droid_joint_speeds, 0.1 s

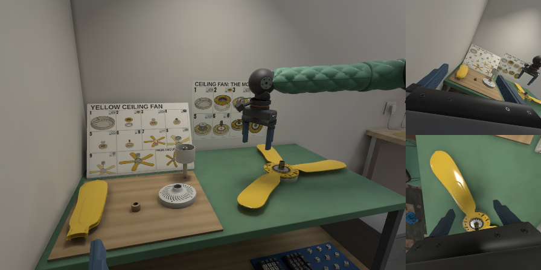R joints 70 69 -80 117 80 -86 144, 652 -377 170, 0 0 -100, 99 -11 0, 88. L joints -23 -3 21 144 -109 47 -40, 508 285 213, 91 -41 8, -42 -89 20, 110. Torso joints 757. Base. Camera 277 292 416, 66 -69 -29, -72 -69 3

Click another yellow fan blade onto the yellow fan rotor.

[0.18, -0.40, -0.16, -0.09, 0.03, -0.04, -0.17, 0.20, 0.01, 0.00, 0.00, 0.02, -0.02, 0.01, 0.02, 0.00, -0.008, 0.000, 0.000, 0.00]
